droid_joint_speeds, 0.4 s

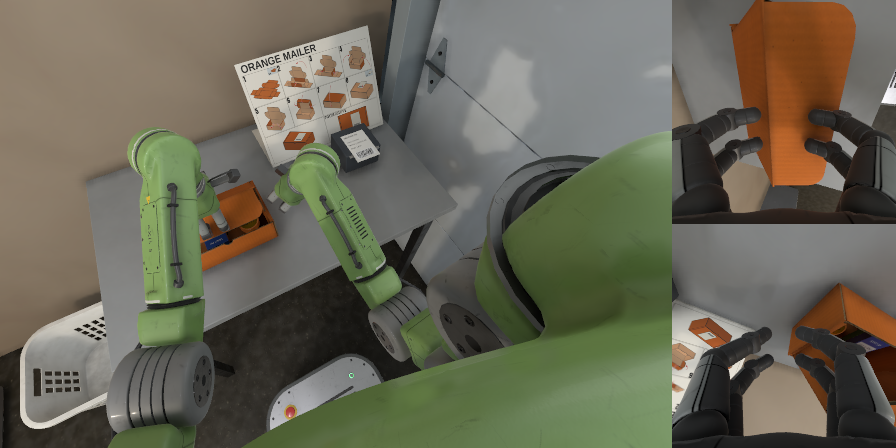R joints -5 -16 42 94 37 -104 -82, 562 -137 929, 55 12 -83, -46 87 -18, 25, tips 18 -21 146, 18 21 146, -18 21 146, -18 -21 147. L joints -21 -11 80 47 38 -126 63, 550 43 978, 28 0 -96, -96 0 -28, 46, tips 18 31 131, 18 -31 131, -18 -31 131, -18 31 130. Torso joints 725. Base. Camera 92 -32 1556, 45 -24 -86, -47 -88 0

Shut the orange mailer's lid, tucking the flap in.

[0.25, 0.70, 0.03, -0.93, 1.06, -0.78, -0.72, 0.79, 0.000, 0.000, 0.000, 0.000, 0.000, 0.000, 0.000, 0.000, 0.000, 0.000, 0.000, 0.000, 0.00, -0.01, 0.01, 0.01, 0.00, 0.00, 0.00, 0.64, 0.000, 0.000, 0.000, 0.000, 0.000, 0.000, 0.000, 0.000, 0.000, 0.000, 0.000, 0.000, 0.000, 0.000, 0.000, 0.000]
